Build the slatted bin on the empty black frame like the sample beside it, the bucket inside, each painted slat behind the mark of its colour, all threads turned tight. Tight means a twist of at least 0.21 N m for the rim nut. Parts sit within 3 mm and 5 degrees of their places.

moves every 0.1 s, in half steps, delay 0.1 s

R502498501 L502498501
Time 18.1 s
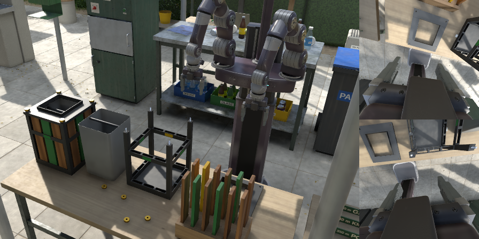C531 R519714666500600500406500535094e542596691 L594725610501600500406501535094e618610640

R502494501 L502494501
R502484501e500484500 L502484501e500484500
R503468502e498468499 L503468502e498470499
R503456502e500458500 L503456502e500458500
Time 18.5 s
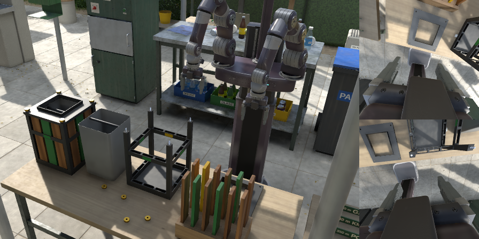C531 R519711666500600500406500535094e543595691 L594723610501600501406501535094e618609640

R503448502e506454506 L502448501e504454505
R502450501e504458505 L502452501e502456504
R502458501e500460500 L503458502e500460500
R502458501e498460499 L502458501e500460500
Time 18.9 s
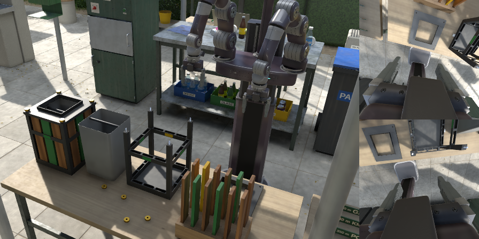C531 R519701666500600500406500535094e544586692 L594712610501600500406501535094e619599641

R502460501e498460499 L502460501e498460499
R503460502e498460499 L502460504e498460499
R502458504e500460500 L502458504e500460500
R502456504e500460500 L502456501e500460500
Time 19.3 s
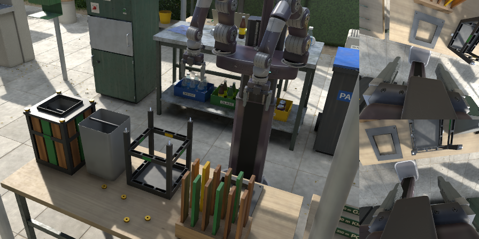C531 R519692666500600500406500535094e543577692 L594703610501600501406501535094e619590641

R502462501e498462496 L502462501e498462496
R502472501e491468489 L502474501e496468492
L502488501
R502496501
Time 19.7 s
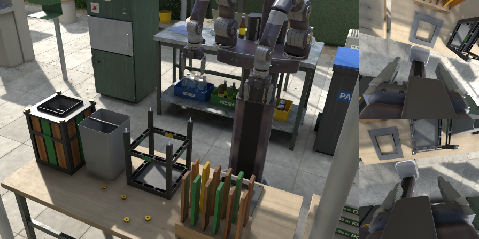C531 R519685666500600500406500535094e543568691 L594697610501600501406501535094e618582640

hold
hold
hold
hold
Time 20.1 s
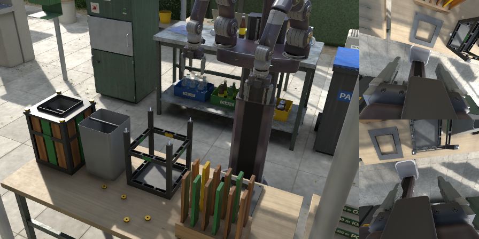C531 R519685666500600500406500535094e542568691 L594697610501600501406501535094e618581640

B501500496
B503500489
B506501480
B508501472
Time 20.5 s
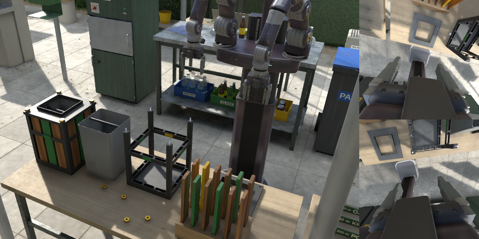C531 R518685667500600500407500537094e542568691 L591697609501600500407501537094e617581639

B510501464
B512501456
L502498501 B514502449
B516502442
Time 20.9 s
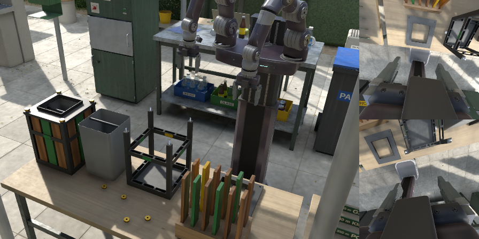C531 R512685674500600500412500548094e539568695 L578697608501600500412501548094e608581635

B518501437
B519501432
B521502427
B521502424
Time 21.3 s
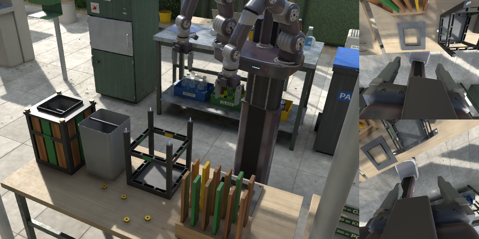C531 R504685687500600500424500564094e535568702 L556697609501600500423501564094e591581630

B522501421
B523501420
B523502418
B522502419
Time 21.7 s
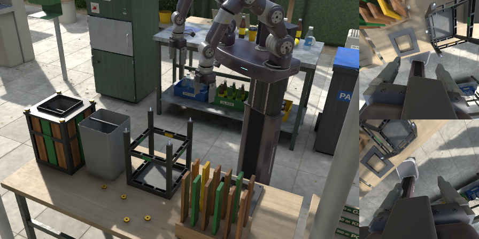C531 R498685704500600500441500581094e532568712 L530697617501600500441501581094e569581628

B522502420
B523501421
B522501424
B520502427
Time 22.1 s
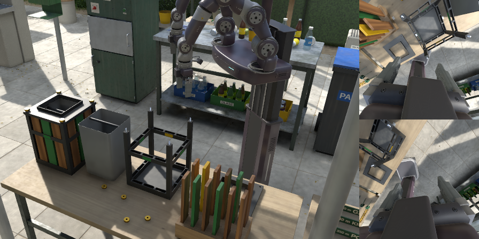C531 R497685723500600500463500593094e531568722 L506697630501600500463501593094e547581632

B519502431
B518501437
B516501444
B514501450
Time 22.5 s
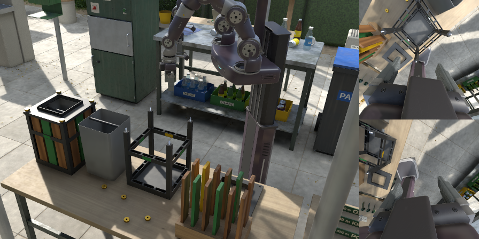C531 R499685738500600500482500598094e533568731 L489697646501600499482501598094e530581639

B511501458
B510501464
B508501472
B505501481
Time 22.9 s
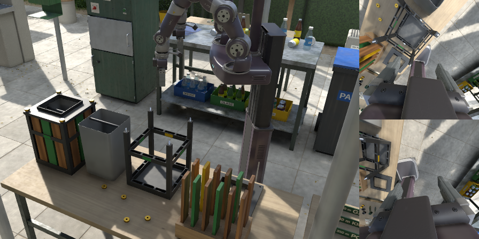C531 R502685748500600500495500600094e534568736 L481697657501600499494501600094e519581646

B502501490
hold
hold
hold
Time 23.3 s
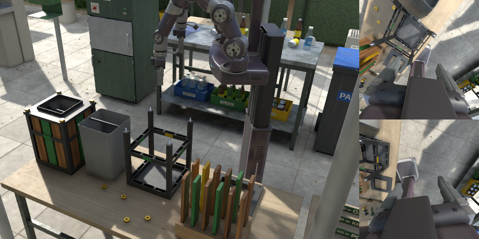C531 R503685749500600500497500600094e535568737 L479697659501600499497501600094e516581648

hold
hold
L507498486500496500460
L517498471500492500460
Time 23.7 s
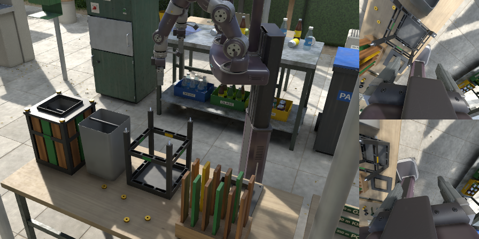C531 R503685749500600500497500600094e535568737 L479697659501600499497501600094e516581648

L530498445500486500460
L540500423500478500478
L544500409500474500500
L547502401500472500500
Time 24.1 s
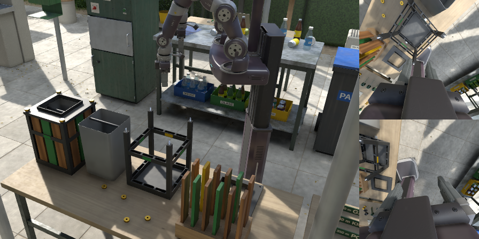C531 R503685749500600500497500600094e535568737 L486697646501600500484500599037e519579642

L548506400499472502500
L548510400497470501500
L549516403498470499500
L549524403498470499500
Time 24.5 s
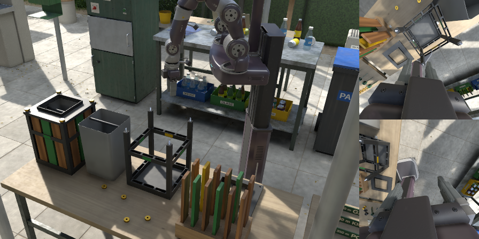C531 R503685749500600500497500600094e535568737 L495698625500600501463500593037e522577629

L547530401498470499500
L548536404498470499500
L545542408497470501500
L543548411497470501500
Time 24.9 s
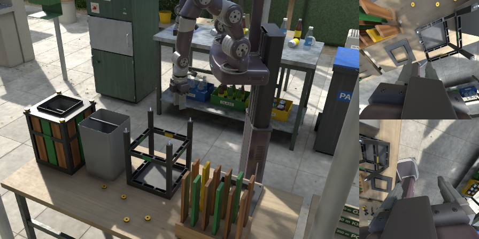C531 R503685749500600500497500600094e535568737 L505706604501600502443499582037e523580614

L544556414498470499500
L543560415498470499500
L539564420497470501500
L538568422497470501500
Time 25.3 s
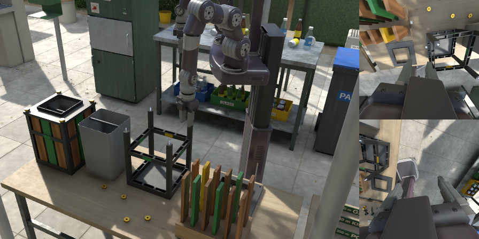C531 R503685749500600500497500600094e535568737 L514718586501600502426499567037e523590596

L539570425498472499500
L537570426498472499500
L534562436497476501500
L529550447499480502500
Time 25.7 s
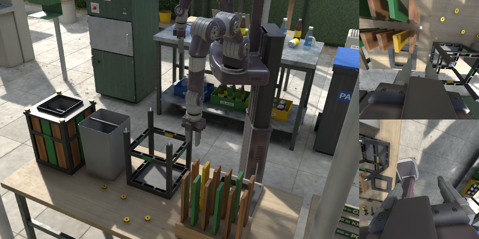C531 R503685749500600500497500600094e535568737 L521734570501600502413500550037e527605580

L518534462499486502500
L512518479497492501500
L507508493
hold
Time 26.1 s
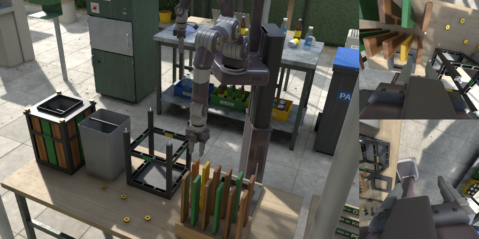C531 R503685749500600500497500600094e535568737 L525740563501600501409500542037e530613573

hold
hold
hold
hold
L502496501
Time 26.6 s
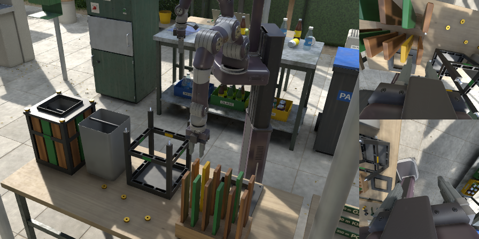C531 R503685749500600500497500600094e535568737 L525741563501600501409500542037e530614572

hold
hold
L502498504
hold
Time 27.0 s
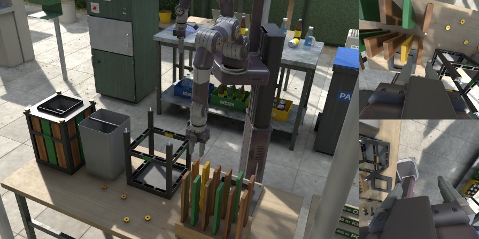C531 R503685749500600500497500600094e535568737 L525740563501600501409500542037e530614572

L502500501
L502510501
L502522501
L502534501
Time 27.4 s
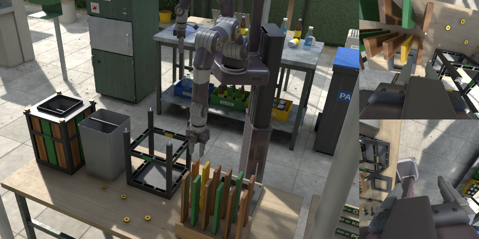C531 R503685749500600500497500600094e535568737 L525741563501600501409500542037e530615572

L501546503
L501552503
L502556501
L502556501
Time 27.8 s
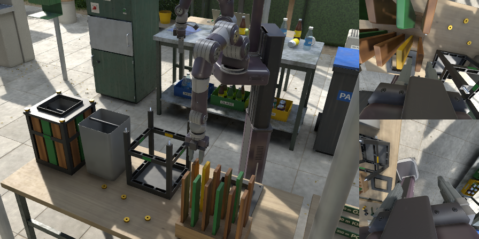C531 R503685749500600500497500600094e535568737 L525751563501600501409500542037e529624570

L503552502
L503538502
L502522501
L501508503
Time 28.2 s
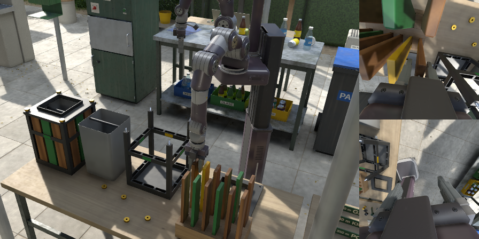C531 R503685749500600500497500600094e535568737 L525763563501600501409500542037e529635569

L501500503500500500500
hold
hold
L502498501500500500463
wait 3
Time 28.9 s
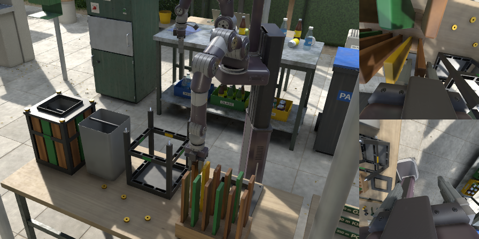C531 R503685749500600500497500600094e535568737 L525764563501600501409500542037e528637569

hold
hold
L502496501
L502486501
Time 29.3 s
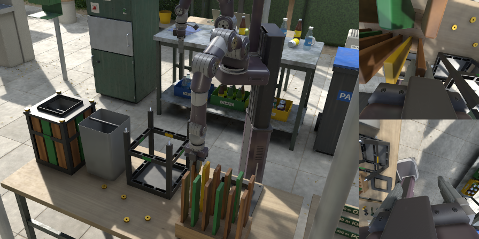C531 R503685749500600500497500600094e535568737 L525764563501600501409500542020e528637569

L502470501e506474509
Re502500501 L501448503e509452516
L501428503
L502420504
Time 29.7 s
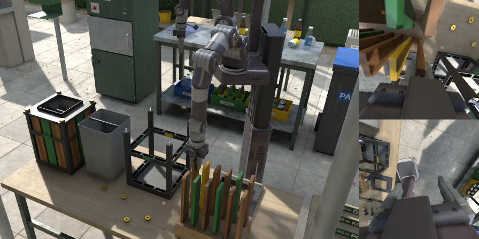C531 R503685749500600500497500600094e535568737 L524758563501600501409500542020e529631571

L502418504
L502410501
L500400500
L501396503
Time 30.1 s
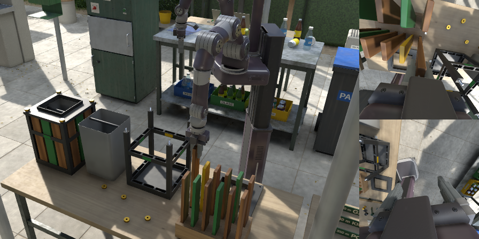C531 R503685749500600500497500600094e535568737 L524740563501600501409500542020e531614575

L501394506
L497396515
L495398528
L491410549
